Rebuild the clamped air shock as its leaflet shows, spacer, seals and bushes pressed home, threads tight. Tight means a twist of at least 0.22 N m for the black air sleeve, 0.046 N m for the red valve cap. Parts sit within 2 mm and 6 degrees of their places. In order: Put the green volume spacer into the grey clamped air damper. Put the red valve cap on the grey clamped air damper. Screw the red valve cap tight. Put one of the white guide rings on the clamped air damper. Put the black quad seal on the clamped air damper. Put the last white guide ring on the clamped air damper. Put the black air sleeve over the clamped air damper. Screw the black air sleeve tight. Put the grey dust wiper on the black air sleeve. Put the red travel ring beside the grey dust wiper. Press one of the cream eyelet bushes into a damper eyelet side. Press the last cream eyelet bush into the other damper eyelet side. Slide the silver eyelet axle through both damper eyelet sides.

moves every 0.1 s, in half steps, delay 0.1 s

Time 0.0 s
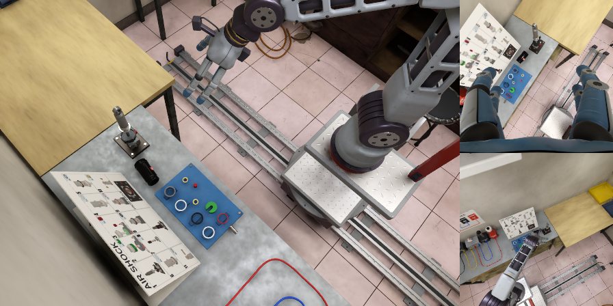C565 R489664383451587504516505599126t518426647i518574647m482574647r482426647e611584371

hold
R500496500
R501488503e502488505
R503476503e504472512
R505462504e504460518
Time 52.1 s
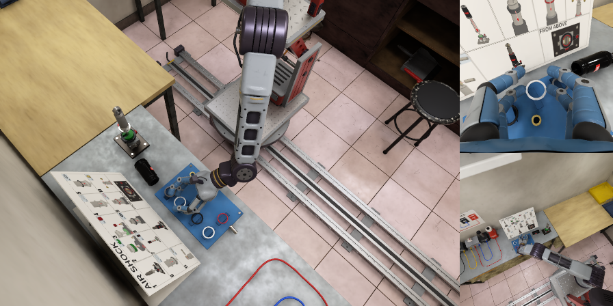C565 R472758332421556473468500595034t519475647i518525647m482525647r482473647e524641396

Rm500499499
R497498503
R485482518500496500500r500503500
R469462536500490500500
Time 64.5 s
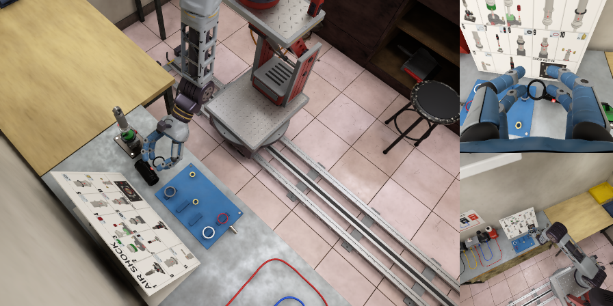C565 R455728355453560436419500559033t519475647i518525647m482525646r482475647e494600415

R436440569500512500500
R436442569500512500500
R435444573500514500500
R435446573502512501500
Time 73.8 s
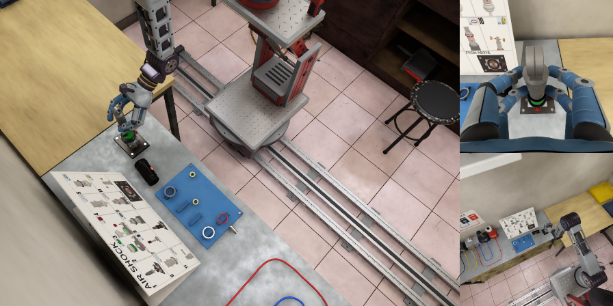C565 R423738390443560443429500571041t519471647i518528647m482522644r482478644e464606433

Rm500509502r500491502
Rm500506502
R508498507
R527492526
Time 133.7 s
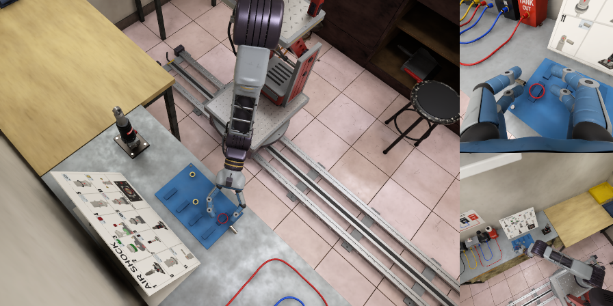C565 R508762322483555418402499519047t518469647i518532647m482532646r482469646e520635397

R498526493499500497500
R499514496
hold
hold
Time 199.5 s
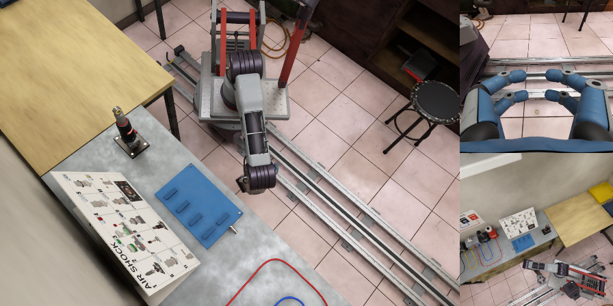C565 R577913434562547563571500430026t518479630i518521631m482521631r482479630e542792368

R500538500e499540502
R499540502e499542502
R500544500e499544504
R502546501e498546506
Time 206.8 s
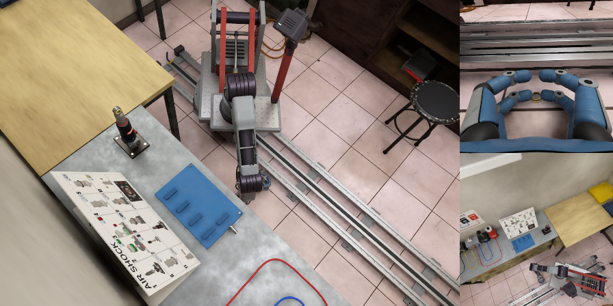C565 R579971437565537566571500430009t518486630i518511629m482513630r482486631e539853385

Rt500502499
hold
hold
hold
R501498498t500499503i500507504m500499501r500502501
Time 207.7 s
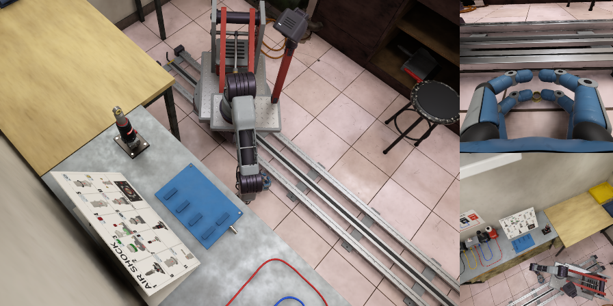C565 R579970437565537566571500430008t518488631i518512630m482514632r482486632e539853385

R500490500m500496498r500504498
R500492500
hold
Rm500496498r500505497
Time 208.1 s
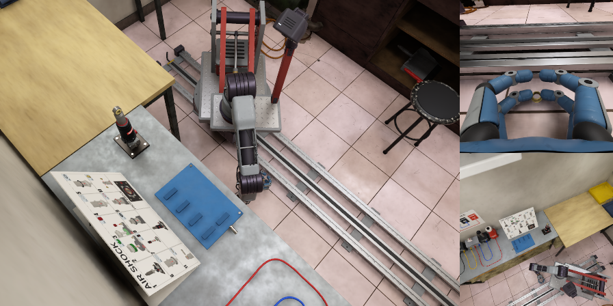C565 R579968437565537566571500430008t518488631i518512630m482514632r482486632e540851384

Rm500495498
hold
Rm500495497r500505497
hold
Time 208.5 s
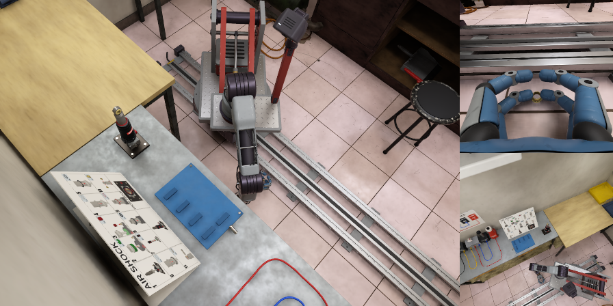C565 R579968437565537566571500430008t518488631i518512630m482514631r482487631e540851384

Rm500494497
Rr500506497
hold
R498500499m500494497
hold
Rr500507497
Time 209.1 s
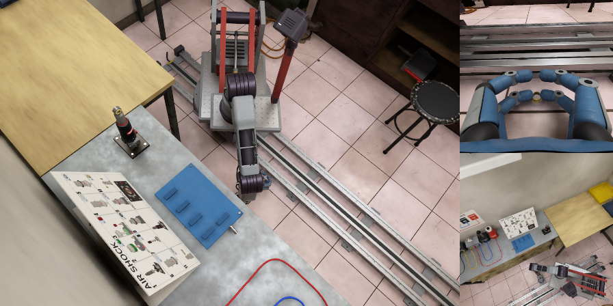C565 R579968437565537566571500430008t518488631i518512630m482513631r482487631e539851384

Rm500493497
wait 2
R500498500495502502500
R499498497491502508500r500508497
R498498495487500513500m500492496
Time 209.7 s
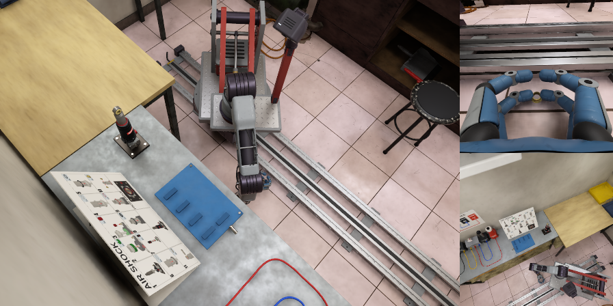C565 R579968437565538566571500430008t518488631i518512630m482513631r482487631e539850383

R496498494487500514500r500508496
R496498494484500516500
R496500494483500518500
R496500494481500519500r500508496
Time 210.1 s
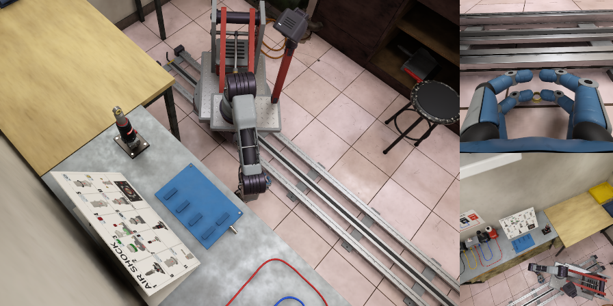C565 R578968436561551561571500429008t518488631i518512630m482513631r482487631e542843380

R496498492481500519500m500491496
R496498492480500521500
R494500492478500520500r500509496
R494502492478500522500r500509495
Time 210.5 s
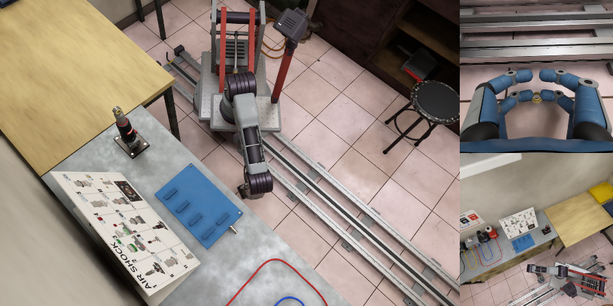C565 R577969434553566553571500429008t518488631i518512630m482513631r482487631e548835378

R494502492478500522500
R494504492477500524500m500491496
R492504491477500524500
R494506492478500522500m500490495
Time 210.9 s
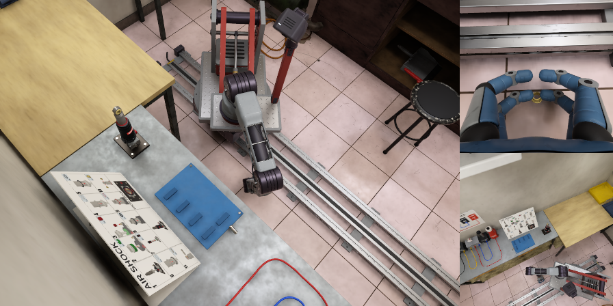C565 R575970432539583539571500430008t518488631i518512630m482513631r482487631e561827380

R494506492478500522500r500509495
R494508492478500522500
R494508492478500522500
R496508492480502523500r500510495
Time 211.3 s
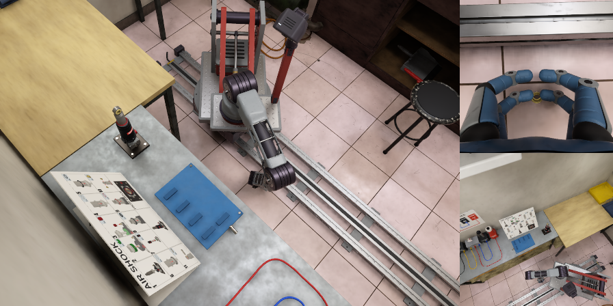C565 R573971430526593525571499430008t518488631i518512630m482513631r482487631e573824384

R498508493480502521500
R501508498481500519500
R502508501482500517500
R502508501483500518500m500489495
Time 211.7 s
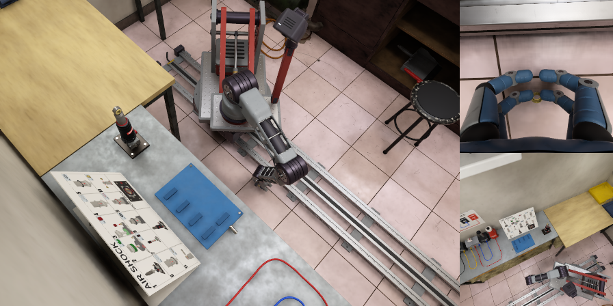C565 R572973429514598514571500430008t518488631i518512630m482513631r482487631e583824390

R502508501484500516500
R503508499487500513500
R500506500490500509500m500489494
R500502500494502506500
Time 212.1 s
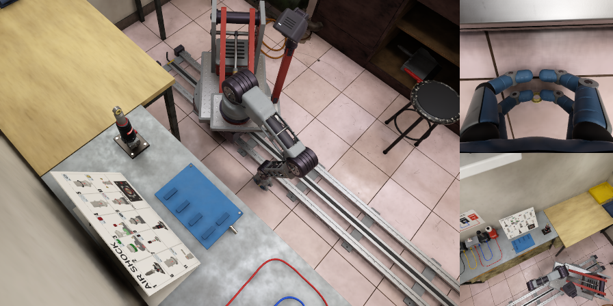C565 R572975428503600503571500430008t518488631i518512630m482513631r482487631e594825399

Rr500511495
hold
hold
Rr500511494
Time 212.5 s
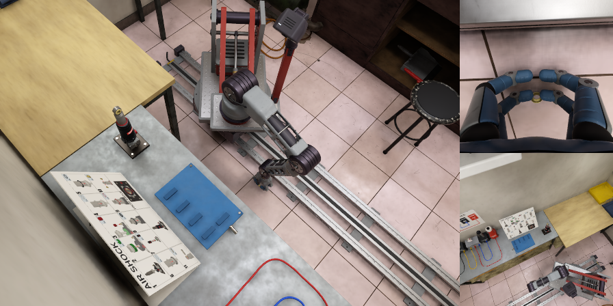C565 R572975428500600500571500429008t518488631i518512630m482513631r482487631e597825401

R500502500
hold
R500502500
hold
R502502501
R501502503r500512494
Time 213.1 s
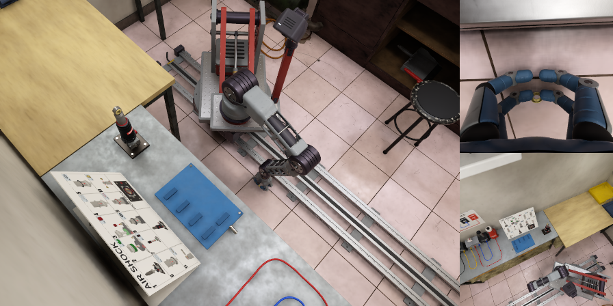C565 R572975428500600500571500429008t518488631i518512630m482513631r482487631e597825401

R501502503
R503502503
R503502503
R503502503r500512493
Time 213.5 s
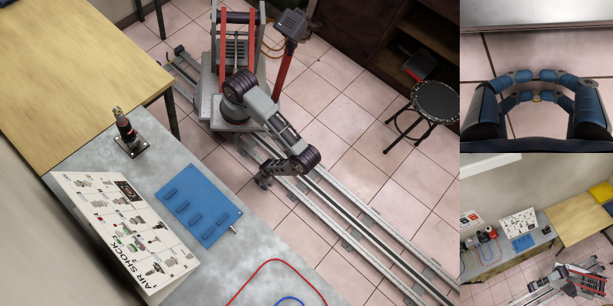C565 R573976429500600500571500429008t518488631i518512630m482513631r482487631e598826402

R503500503m500488493
R505500504
R503502503
R503502503
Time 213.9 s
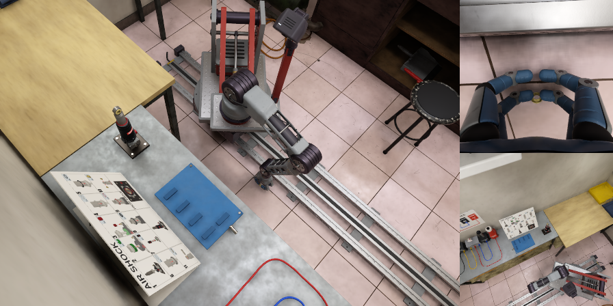C565 R573976429500600500571500429008t518488631i518512630m482513631r482487631e599826403

R501502503
hold
hold
hold
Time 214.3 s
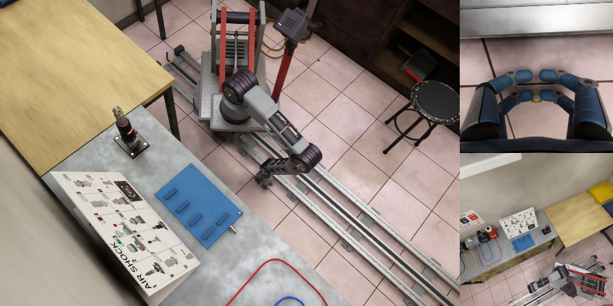C565 R574976430500600500571500429008t518488631i518512630m482513630r482487631e599826404

hold
R502502501
R503502503
R503502503r500513493
hold
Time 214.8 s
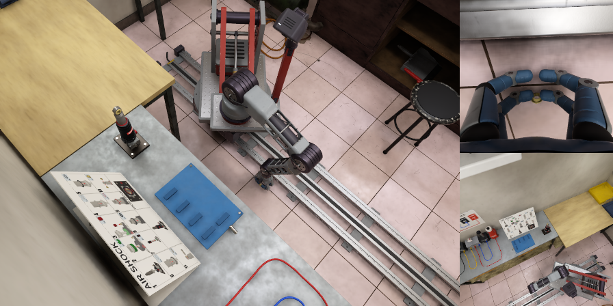C565 R574977430500600500571500429008t518488631i518512630m482513630r482487631e599826404

R502502501
R503502503
R503502503
hold
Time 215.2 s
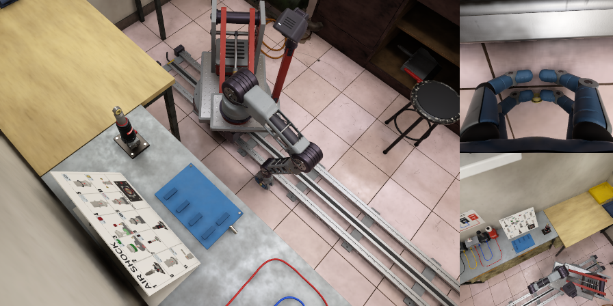C565 R574977431500600500571500429008t518488631i518512630m482513630r482487631e600827405

R502502501m500488494
R503504503
hold
R500500500
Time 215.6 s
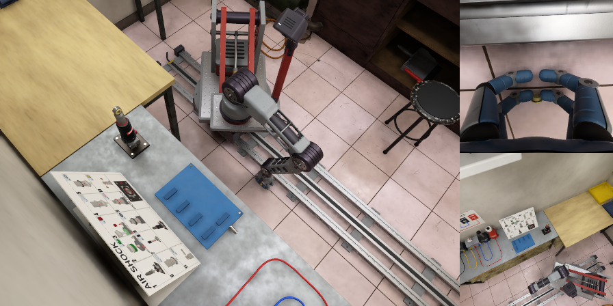C565 R575977431500600500571500429008t518488630i518512630m482513630r482487630e601827406

hold
hold
hold
hold
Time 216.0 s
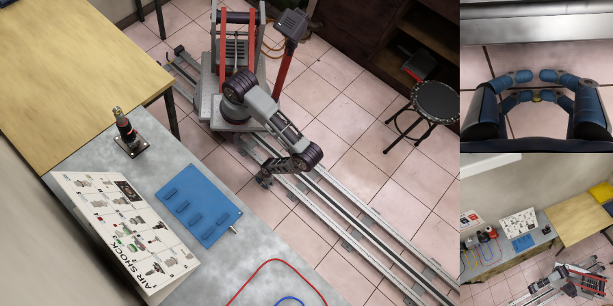C565 R575977431500600500571500429008t518488631i518512630m482513630r482487630e600827406

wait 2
R500502500t500495500i500504500m500492494r500509494
Rt500490501i500508500m500496495r500504495
Rt500488501i500508500m500499495r500501495
Rt500490501m500500497r500500497
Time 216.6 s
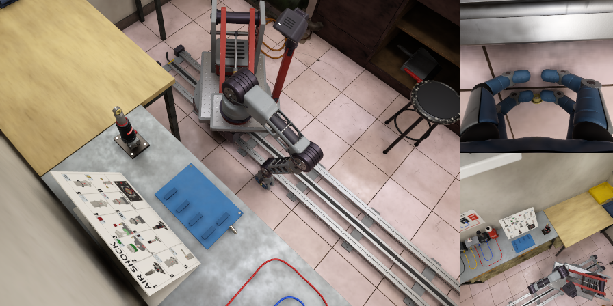C565 R575977431500600500571500429021t518481630i518518630m482514628r482487628e600827405

Rt500493500i500503500m500501498r500499498
Rt500495500m500502500r500498500
Rm500503501r500497501
Rt500499501m500504502r500496502
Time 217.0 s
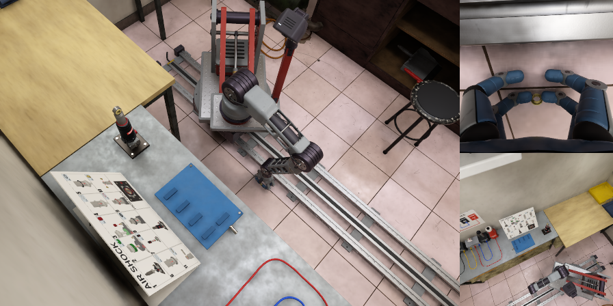C565 R575977431500600500571500429030t518475630i518520630m482515627r482485627e600827405

Rt500501501m500505503r500495503
Rt500502501i500501501
Rt500502501r500497502
Rt500503501m500501501
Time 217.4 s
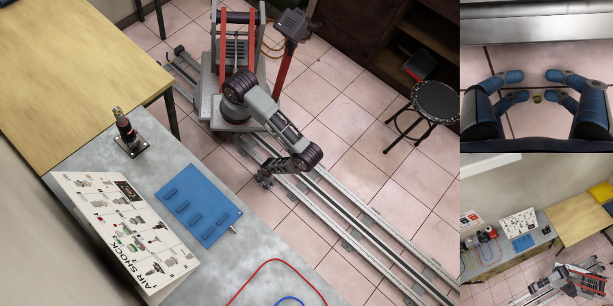C565 R574977431500600500571500429029t518475631i518521631m482520630r482480630e600827405

R501500498t500503501
R501496498t500504501
R501488498t500503500
R500482500
R500480500503498497500t500500499
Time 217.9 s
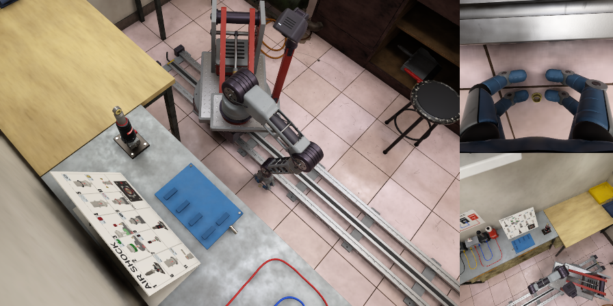C565 R575976431500600500571500429026t518479632i518521631m482521630r482479631e600826405

R498484499507498492500
R497488497512498489500
R495490496515500488500
R495492496516500484500
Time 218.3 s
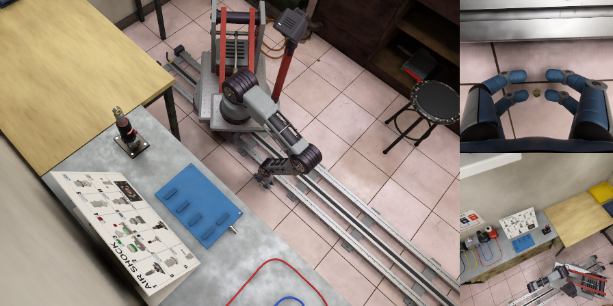C565 R574972431505600505572500430026t518479631i518521631m482521630r482479631e596823400

R495492496517500482500
R495492496519500481500
R496492494519500481500
R494494494522500480500
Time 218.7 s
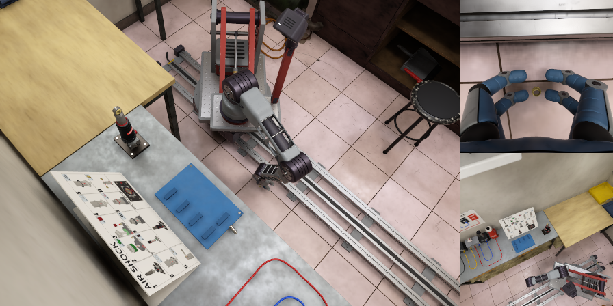C565 R574970430516597516571500430026t518479631i518521631m482521630r482479631e583822390

R494494494522500478500
R494496494522500478500
R493496496522500478500
R494496494522500478500
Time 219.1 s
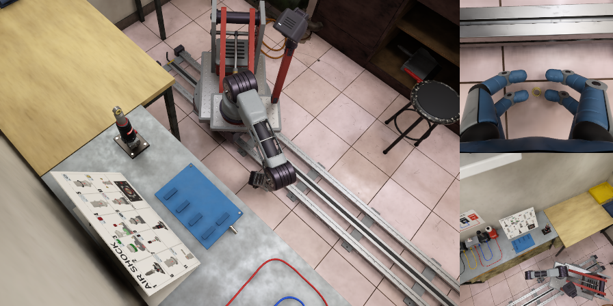C565 R573969429530590531571500430026t518479631i518521631m482521630r482479631e566823381

R494496494522498478500
R491498495523498476500
R491498495523500476500
R491500495522500478500
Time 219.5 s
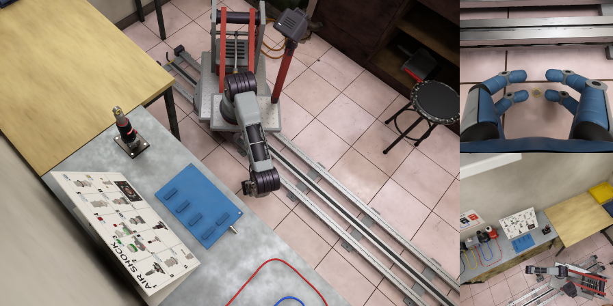C565 R573968429544578544571500430026t518479631i518521631m482521630r482479631e551828377

R493500496522498478500
R494500494522498480500
R494500494522500480500
R494502494519500481500
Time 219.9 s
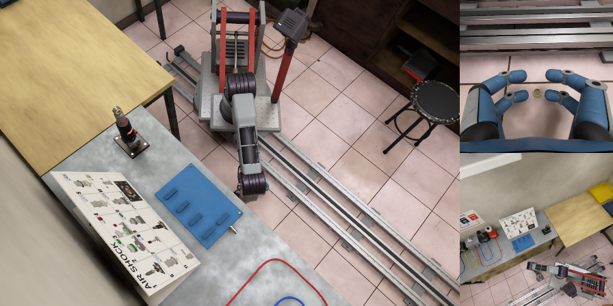C565 R572967427556561557572500430026t518479631i518521631m482521630r482479631e537837377

R493502496519500481500
R493502496517500482500
R493502496516500484500
R496502494515500486500
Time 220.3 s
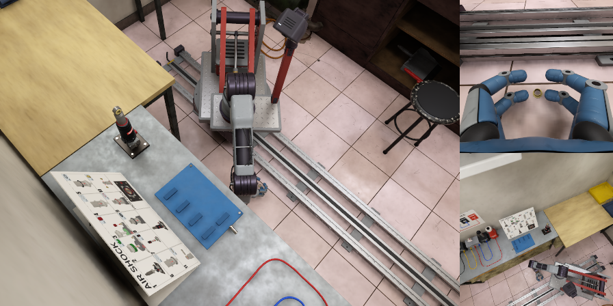C565 R570967427562547563571500430026t518479631i518521631m482521630r482479631e531844379

R495502496513500486500
R497502497510500491500
hold
hold
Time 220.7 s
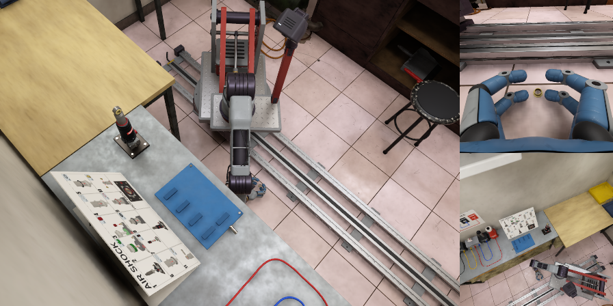C565 R570967426566535567571500430026t518479631i518521631m482521630r482479631e528851383

hold
hold
R507502504
R511506510498502499500
R513512511
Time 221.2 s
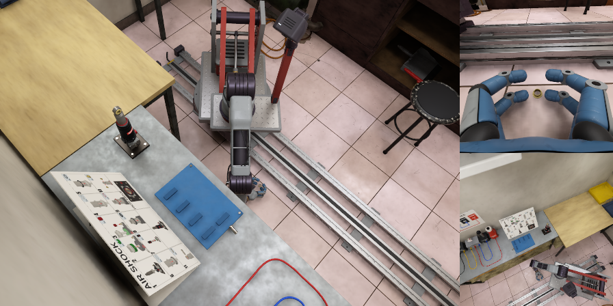C565 R571968426566534567572500430026t518479631i518521631m482521630r482479631e528851383

R512514508497500501500
R510512508
R506508506
R503506503
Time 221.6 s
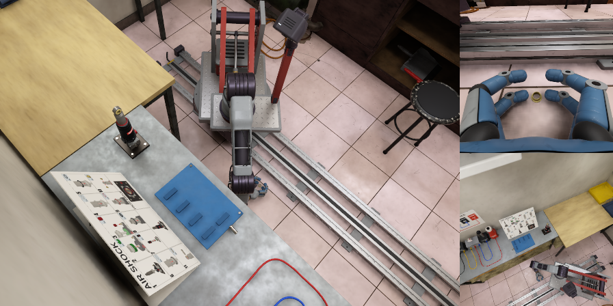C565 R573970428566536567571499430026t518479631i518521631m482521630r482479631e531853384

R502504501
hold
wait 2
R500502500t500503500i500496499m500497500r500503500
Rt500505500i500494499m500495500r500505500
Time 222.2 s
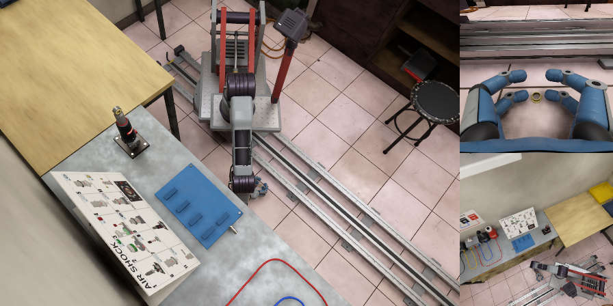C565 R573971428566536567571499430026t518479631i518521631m482521630r482479631e531854384

Rm500495500r500505500
Rt500503500i500495500m500495500r500505500
Rt500502500m500496500r500504500
Rt500503500
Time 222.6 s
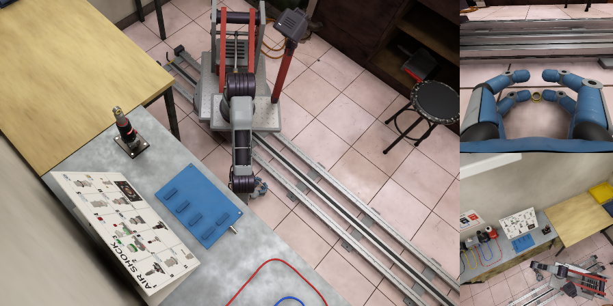C565 R573971428566536567571499430015t518484631i518515630m482516631r482483631e531854385

Rt500500499i500497499m500497499r500504498
Rt500502498i500494497m500494497r500507497
Rt500503497i500493496m500492495r500509495
Rt500503498m500492496
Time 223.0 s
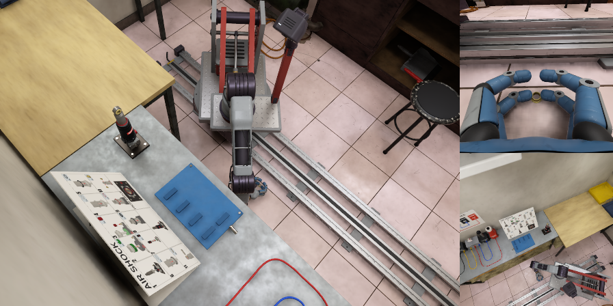C565 R573971428566536567571499430010t518486630i518512629m482514630r482486630e531854385

Rt500500502i500504503m500500501r500500501
Rr500500501
hold
hold
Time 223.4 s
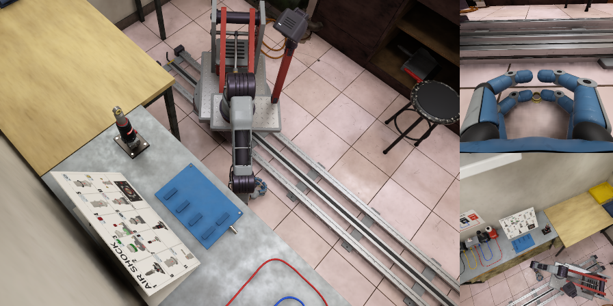C565 R573971428566536567571499430008t518487630i518512630m482514631r482486631e531854385

Ri500501500r500501500
R500500500
R500498500r500502500
R500494500
R500490500r500502499
